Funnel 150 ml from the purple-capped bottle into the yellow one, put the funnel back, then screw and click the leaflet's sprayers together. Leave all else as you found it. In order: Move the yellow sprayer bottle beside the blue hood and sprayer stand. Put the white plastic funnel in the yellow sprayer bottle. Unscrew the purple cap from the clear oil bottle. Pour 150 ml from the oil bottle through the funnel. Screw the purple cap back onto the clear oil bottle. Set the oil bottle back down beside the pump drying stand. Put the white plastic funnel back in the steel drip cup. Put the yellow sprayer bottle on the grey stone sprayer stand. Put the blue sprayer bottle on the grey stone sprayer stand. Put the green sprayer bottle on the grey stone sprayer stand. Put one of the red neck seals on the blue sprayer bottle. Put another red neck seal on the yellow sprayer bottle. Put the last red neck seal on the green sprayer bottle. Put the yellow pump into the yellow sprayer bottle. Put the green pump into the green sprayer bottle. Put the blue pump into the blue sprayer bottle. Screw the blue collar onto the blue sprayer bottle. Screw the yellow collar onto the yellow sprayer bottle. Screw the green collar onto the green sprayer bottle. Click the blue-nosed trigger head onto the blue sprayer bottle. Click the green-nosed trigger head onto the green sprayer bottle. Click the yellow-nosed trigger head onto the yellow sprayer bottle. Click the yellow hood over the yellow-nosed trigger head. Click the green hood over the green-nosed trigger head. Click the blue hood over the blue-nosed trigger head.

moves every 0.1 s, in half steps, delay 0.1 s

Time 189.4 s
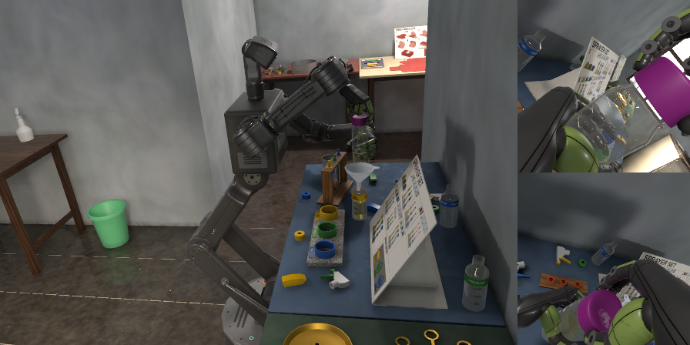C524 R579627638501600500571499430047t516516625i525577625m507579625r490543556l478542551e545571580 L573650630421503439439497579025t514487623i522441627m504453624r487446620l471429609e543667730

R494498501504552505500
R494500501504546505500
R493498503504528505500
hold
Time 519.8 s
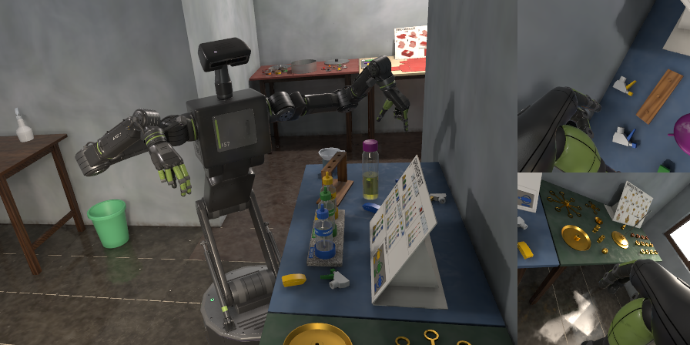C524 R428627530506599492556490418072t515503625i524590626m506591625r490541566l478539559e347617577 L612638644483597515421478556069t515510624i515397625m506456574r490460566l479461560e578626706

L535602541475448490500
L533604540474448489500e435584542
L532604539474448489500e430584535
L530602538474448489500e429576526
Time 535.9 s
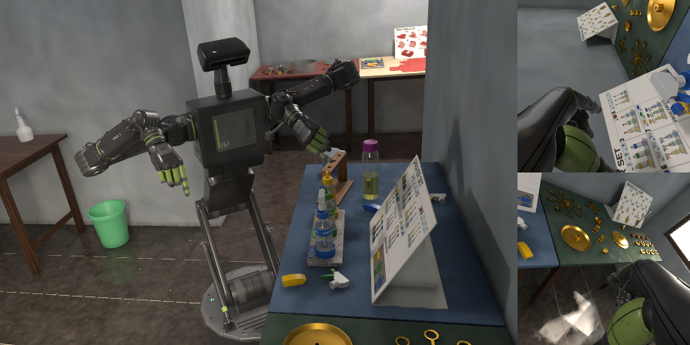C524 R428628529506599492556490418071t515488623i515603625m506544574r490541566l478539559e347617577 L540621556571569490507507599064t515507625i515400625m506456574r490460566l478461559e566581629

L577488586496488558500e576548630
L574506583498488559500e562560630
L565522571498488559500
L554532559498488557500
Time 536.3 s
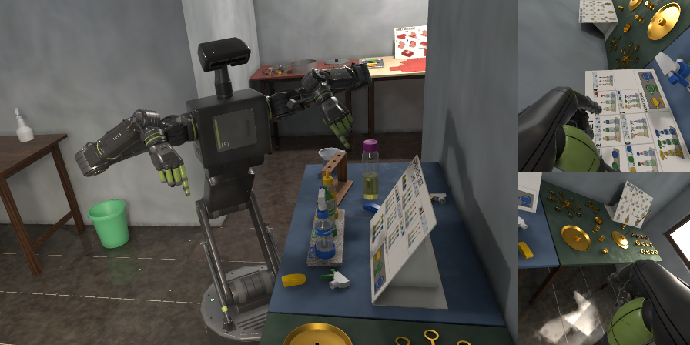C524 R428628529506599492556490418071t515488623i515603625m506544574r490541566l478539559e347617577 L554621573535593492495510599064t515507625i515400625m506456574r490460566l478461559e582591657

L543534547499490550500
L531528533498492538500
L520518521499494523500
L508506510500498510500
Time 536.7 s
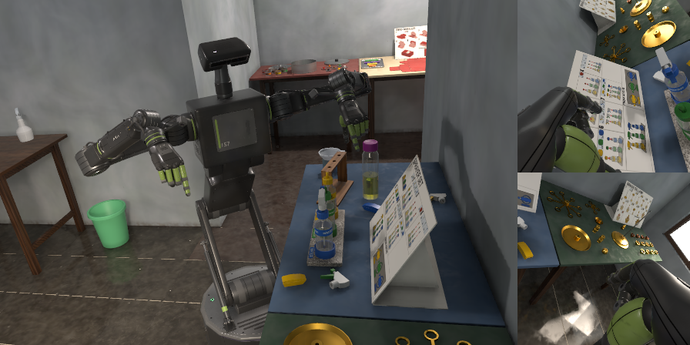C524 R429628529506599492556490418071t515488623i515603625m506544574r490541566l478539559e347617577 L561628582503600492485509598064t515507625i515400625m506456574r490460566l478461559e586603676

hold
hold
hold
hold
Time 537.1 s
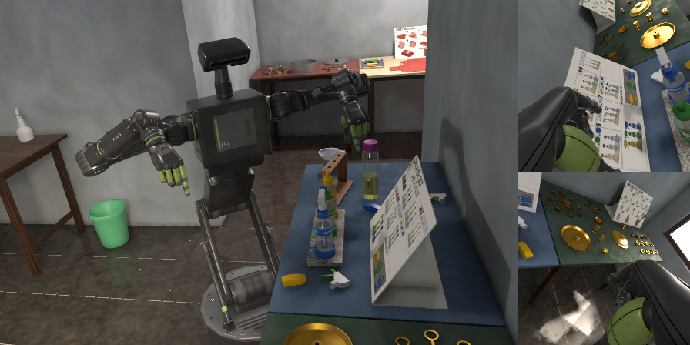C524 R428628529506599492556490418071t515488623i515603625m506544574r490541566l478539559e347617577 L562628583500600492484508598064t515507625i515400625m506456574r490460566l478461559e586604678

L496498502
hold
hold
hold
B503499503
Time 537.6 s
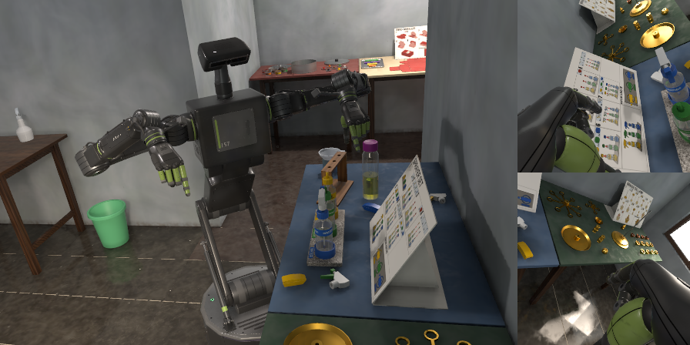C524 R428628529506599492556490418071t515488623i515603625m506544574r490541566l478539559e347617577 L561628583501600492484508598064t515507625i515400625m506456574r490460566l478461559e586604678

B511495511
B523490522
B535485534
B545482543
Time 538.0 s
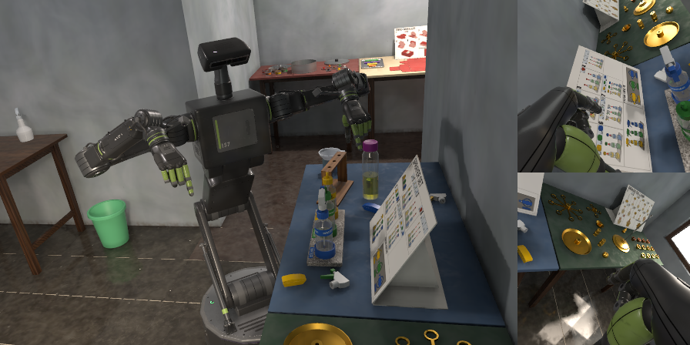C524 R433627525506599491559489420071t515488623i515603625m506544574r490541566l478539559e350617568 L564628583501600491481509598064t515507625i515400625m506456574r490460566l478461559e585604677

B552480549
B555479553
B556478555
B554479552
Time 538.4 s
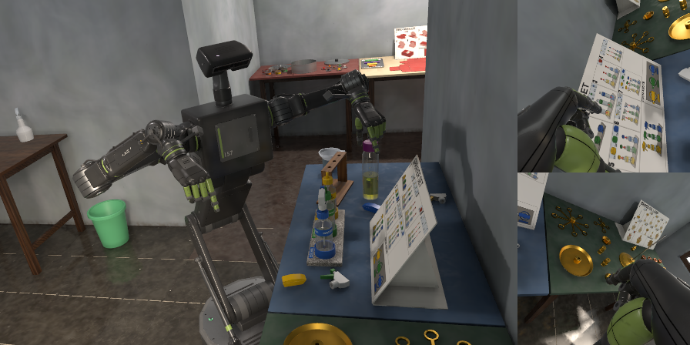C524 R453628498507599493570490429071t515488623i515603625m506544574r490541566l478539559e365617531 L574628574502600493467508594064t515507625i515400625m506456574r490460566l478461559e582604673

L499498504 B548481547
B539485538
B530488529
B518493518
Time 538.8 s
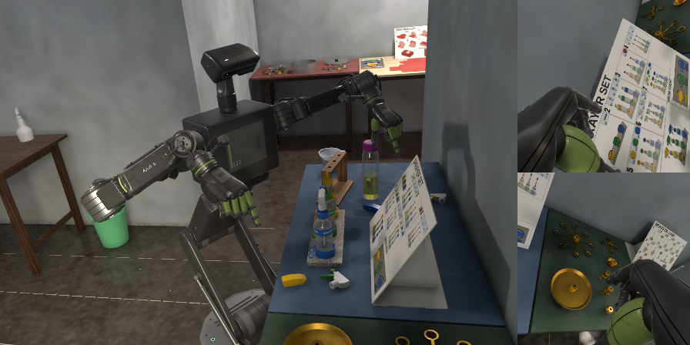C524 R477628477508600495579490440071t515488623i515603625m506544574r490541566l478539559e385617498 L586629569503600493454507589064t515507625i515400625m506456574r490460566l478461559e580604669

hold
hold
hold
hold
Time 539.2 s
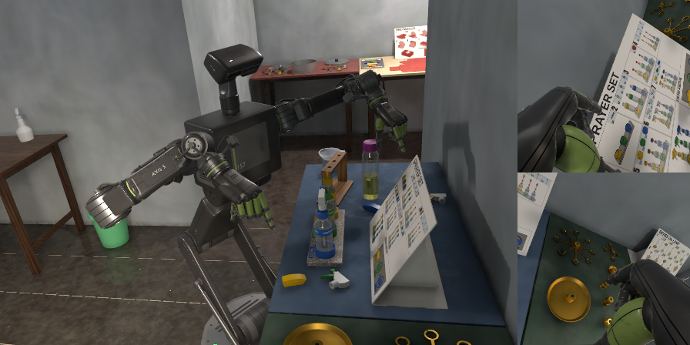C524 R482627474508599494581490442071t515488623i515603625m506544574r490541566l478539559e389617491 L589628570503600493451508587064t515507625i515400625m506456574r490460566l478461559e579604668

hold
hold
hold
hold
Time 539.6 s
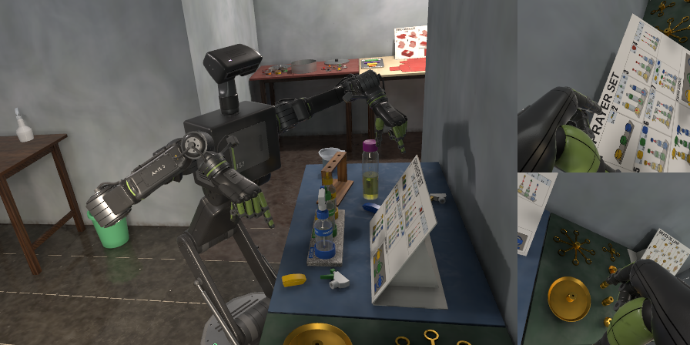C524 R482628474508599494581490442071t515488623i515603625m506544574r490541566l478539559e390617491 L589628570503600493451508587064t515507625i515400625m506456574r490460566l478461559e579604667

hold
hold
R505506506498490499500t500501500i500499500
R515516510497476501500t500506502i500494502m500500499r500500499
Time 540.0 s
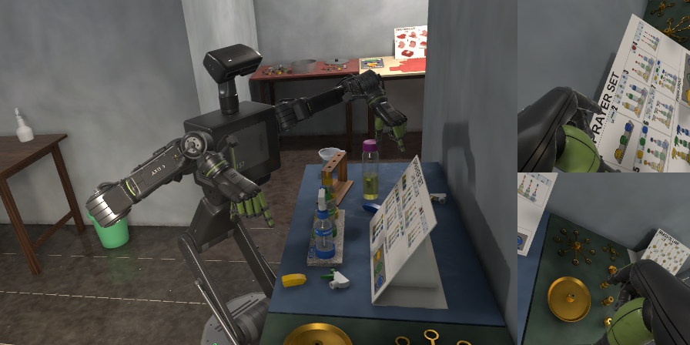C524 R482628474508599494581490442071t515488623i515603625m506544574r490541566l478539559e390617491 L589628570503600493451508587064t515507625i515400625m506456574r490460566l478461559e579604668

R524528519496462499500t500502501i500501500m500500499r500499500
R532536524494450498500m501500500
R534542528492444497500m500500501
R536544529492442497500
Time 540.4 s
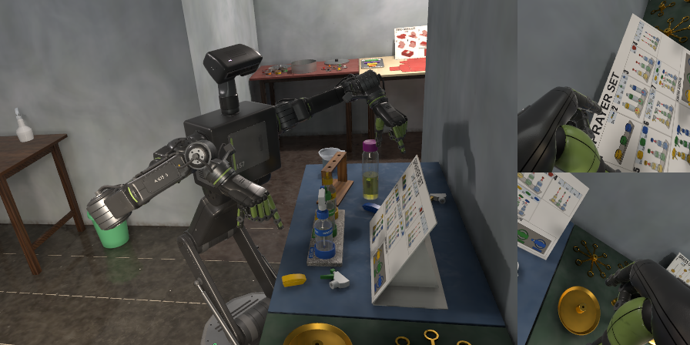C524 R487634478510599494593488467067t515491624i515601625m506544574r490540566l478539559e390619491 L589628570503600493451508587064t515507625i515400625m506456574r490460566l478461559e579604667

R536544529492440497500
R538544529492438497500
R538544529492440497500
R538544529492440497500
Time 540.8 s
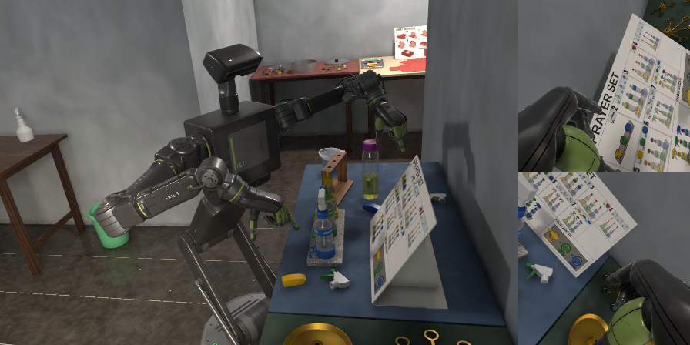C524 R496643484515599494598485511067t515490624i515602625m506544575r490540566l478539559e394625489 L589628570503600493451508587064t515507625i515400625m506456574r490460566l478461559e579604667

R537544528492438497500
R536544529492438497500
R537544528492440497500e564526488
R537544528492440497500
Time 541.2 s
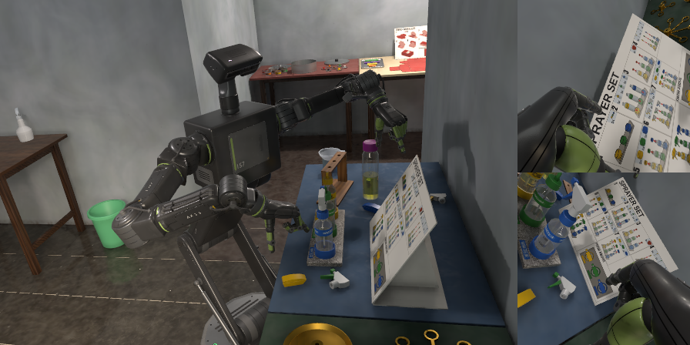C524 R504653490520598497583485554068t515490624i515602625m506544575r490540566l478539559e406632487 L589628570503600493451508587064t515507625i515400625m506456574r490460566l478461559e579604668

R538542529492440497500
R538544529492440497500
R538546529492440497500
R537544528492440497500
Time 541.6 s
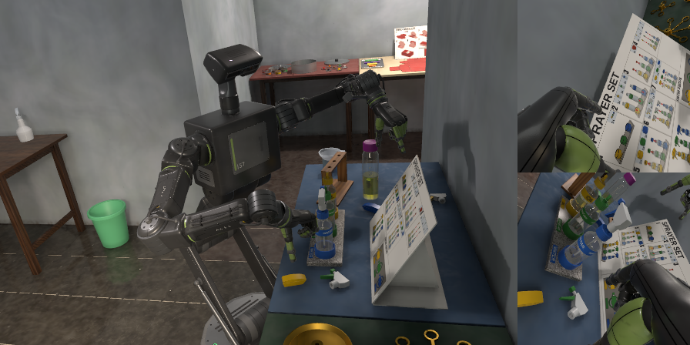C524 R513663496522597501550487586068t515490624i515602625m506544575r490540566l478539559e422637485 L589628570503600493451508587064t515507625i515400625m506456574r490460566l478461559e579604668

R537542528492440497500
R538544529491440499500
R540542527491440499500
R538542526492440497500e591494523
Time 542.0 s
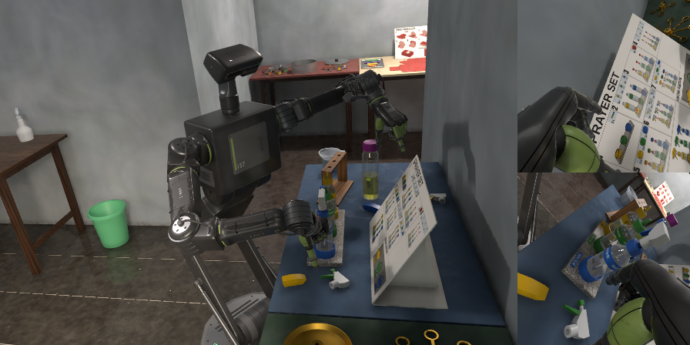C524 R522673503522597507507492599068t515490624i515602625m506544575r490540566l478539559e441641488 L589628570503600493451508587064t515507625i515400625m506456574r490460566l478461559e579604668

R535542527492442497500e586490527 L497498501
R534538525492446497500
R525530520492458497500
R517518514495470497500
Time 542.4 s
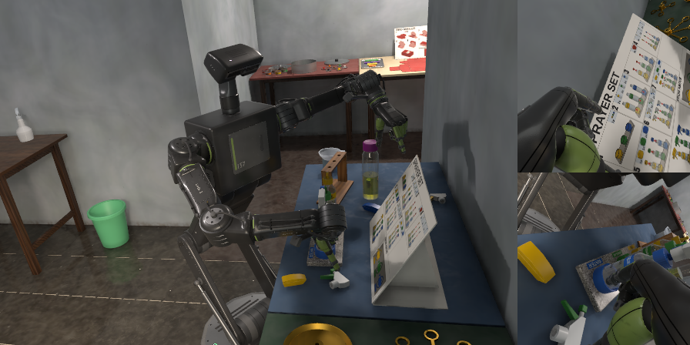C524 R530683508520597511464497593068t515490624i515602625m506544575r490540566l478539559e460640494 L589628570503600493451508587064t515507625i515400625m506456574r490460566l478461559e579604668

R505508506498486499500
hold
hold
hold
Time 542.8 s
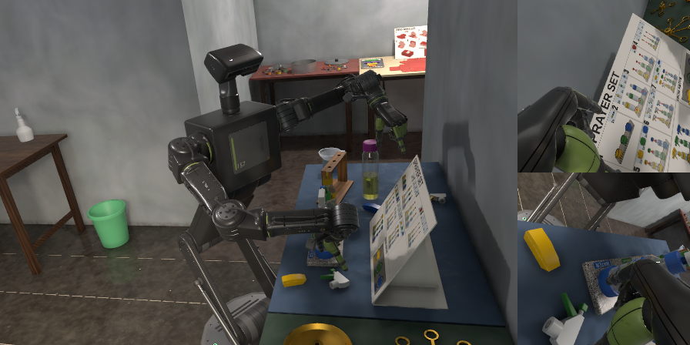C524 R532686510520597512452499588068t515490624i515602625m506544575r490540566l478539559e465639497 L589628570503600493451508587064t515507625i515400625m506456574r490460566l478461559e579604668

hold
hold
hold
R496498502
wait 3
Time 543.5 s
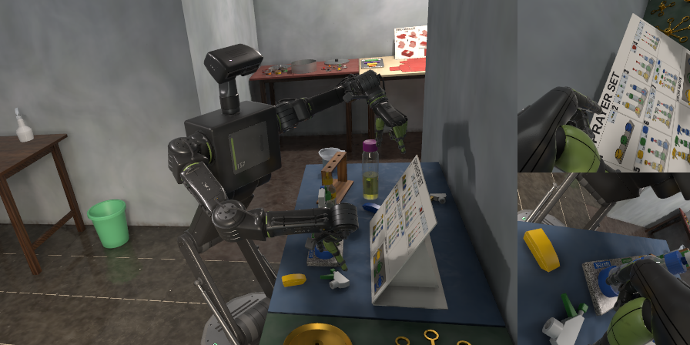C524 R532686510520597512452499588068t515490624i515602625m506544575r490540566l478539559e465639497 L589628570503600493451508587064t515507625i515400625m506456574r490460566l478461559e579604668

R503508499500498500500
R508520498e516494509
R513536499e521494512
R515546496498498499500e526502518
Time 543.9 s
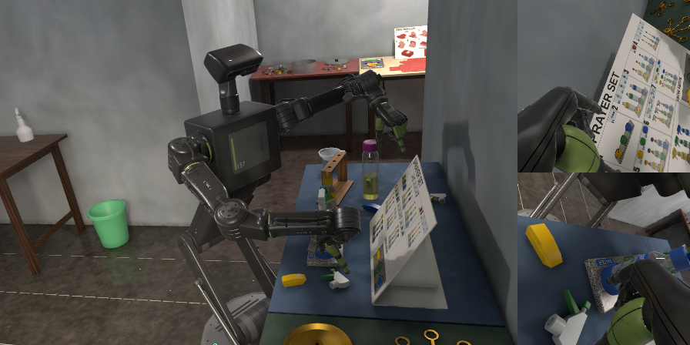C524 R534689510519597512451499587068t515490624i515602625m506544575r490540566l478539559e467639497 L589628570503600493451508587064t515507625i515400625m506456574r490460566l478461559e579604668

R511550498e524512521
R506546502
R501534503
R499522502
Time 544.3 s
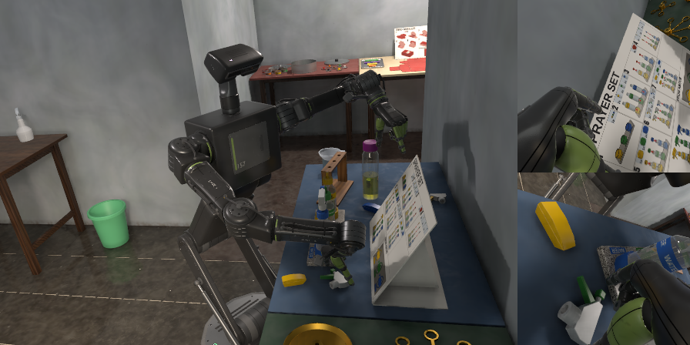C524 R537700510520597512450500587068t515490624i515602625m506544575r490540566l478539559e471641501 L589628570503600493451508587064t515507625i515400625m506456574r490460566l478461559e579604668

R497508501
hold
R497498501
hold
Rt500508501i500494501
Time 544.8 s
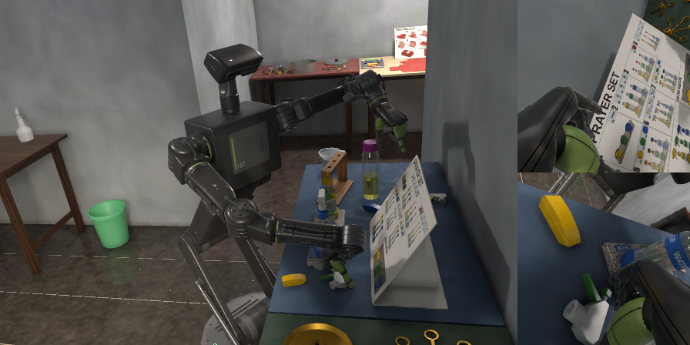C524 R537702510520597511450500587068t515490624i515602625m506544575r490540566l478539559e472642502 L589628570503600493451508587064t515507625i515400625m506456574r490460566l478461559e579604668

Rt500514501i500488501
Rt500513500i500490500
Rt500510499
Rt500504501i500499501m500500499
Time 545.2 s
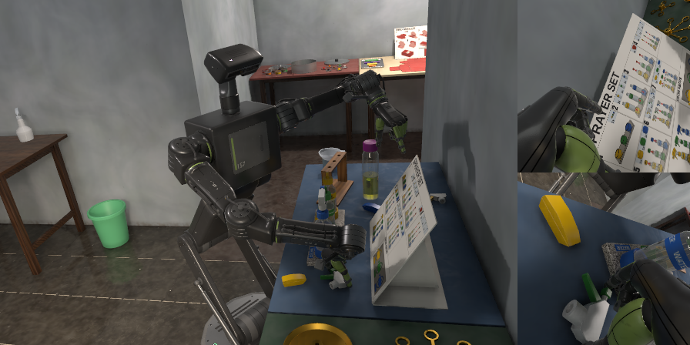C524 R537702510520597511451500587051t515502624i515592626m506544575r490540566l478539559e472642502 L589628570503600493451508587064t515507625i515400625m506456574r490460566l478461559e579604668

Rt501519501i501481502m500500497r500501498l501500498
Rt501534497i502463498r500500497
Rt502540495i503458496m500500497r500500497l501500497
Rt502541493i503459494m500500497r500500497
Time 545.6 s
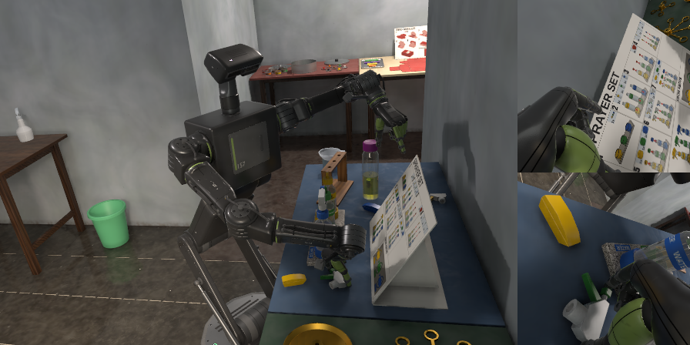C524 R537702510520597511450500587048t515504625i515591627m506544572r490540564l479539557e472642502 L589628570503600493451508587064t515507625i515400625m506456574r490460566l478461559e579604668

Rm500500497r500500497l501500498
R497496501m500500497r500500497l500500498
R497486501t503541493m500500497r500500497l500500498
R497474501
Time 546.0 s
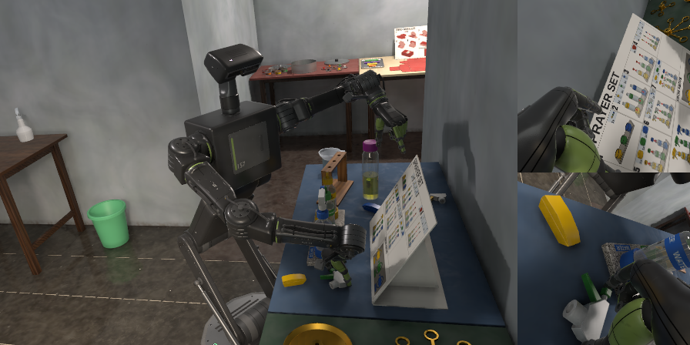C524 R537701510520597511451500587048t515504625i516590627m506544568r490540561l479539554e472642502 L589628570503600493451508587064t515507625i515400625m506456574r490460566l478461559e579604668

R497452501m500500497r500501497l500501498
R497434501
R496430499m500500497l500501498
R497438501
